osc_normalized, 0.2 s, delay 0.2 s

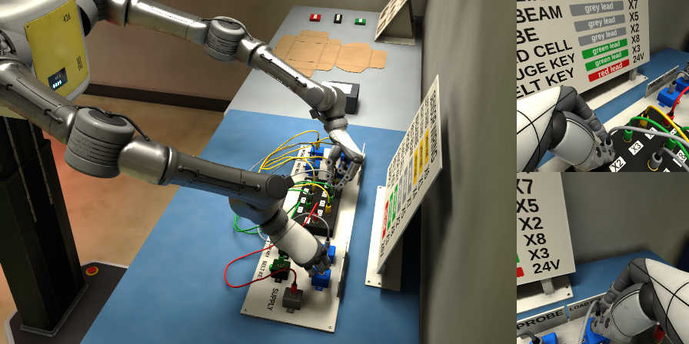R 835 -225 74, 32 40 -86, 76 -65 -2, 0, tips 17 39 135, 18 62 137, 7 49 69, -11 46 62. L 826 82 72, -24 -44 -86, -94 34 8, 1, tips 16 -38 135, 18 -61 136, 7 -48 69, -11 -46 61. Base. Camera 908 -1108 926, -20 80 -57, 97 24 1

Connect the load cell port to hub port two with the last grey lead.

[-0.004, 0.003, -0.031, -0.005, 0.002, 0.000, 1.00, 0.000, 0.000, 0.000, 0.000, 0.000, 0.000, 0.000, 0.000, -0.008, 0.000, 0.000, 0.000, -0.003, 0.005, -0.033, -0.001, -0.005, -0.001, 1.00, 0.000, 0.000, 0.000, 0.000, 0.000, 0.000, 0.000, 0.000, 0.000, 0.000, 0.000, 0.000, 0.000, 0.000, 0.000]
